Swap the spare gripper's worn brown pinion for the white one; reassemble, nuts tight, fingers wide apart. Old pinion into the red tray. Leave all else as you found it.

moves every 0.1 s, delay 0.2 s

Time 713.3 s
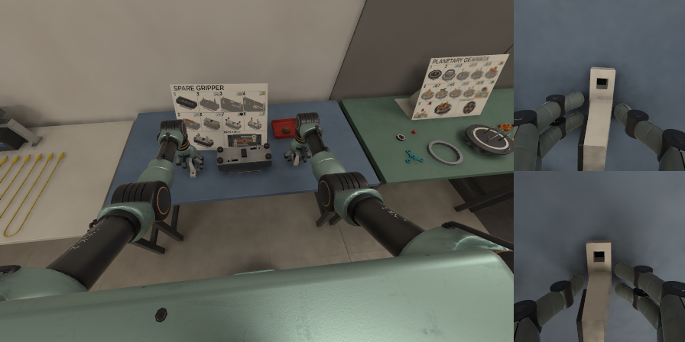C557 R547679382500600500599500512032t500475646i512524647m488524647e555606303 L428680372500600499401500488032t500525645i512476647m488476646e436602294

hold
R501499499500501500500t500505500i500495500m500496500 Lt500496500i500505500m500504500
Rt500511500i500488500m500488500 L501498498501501500500t500489500i500512500m500511500
R500499499500501500500t500507498i500495499m500495499 Lt500494498i500506498m500505499
Rt500503500i500497500m500498500 L501499498t500498500i500503500m500502500
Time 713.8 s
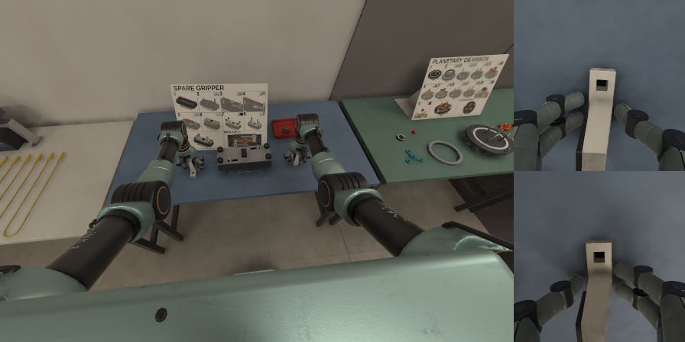C557 R547680382500600500599500511030t500476646i512524647m488524647e555606304 L428680372500600500401500488030t500524645i512477647m488477646e436602294

Rt500509497i500493498m500494498 Lt500492497i500507498m500505498
R500496498t500518492i500485494m500486495 L500496499t500482493i500514495m500513495
R500485498t500527487i500478491m500479492 L500486498t500473487i500521491m500520492
R499473498 L501473498i500521491m500520492
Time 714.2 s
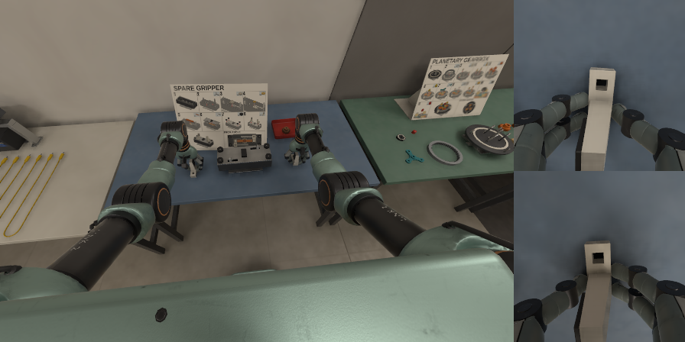C557 R547680382500600500599500511021t500481646i512519647m488519647e555606304 L428680372500600501401500489021t500520645i512482647m488481646e436603294

R495461498 L504460499
R490453498m500480492 L511453500t500476488
R479455500 L521455502
R468462501 L531462504499500500500
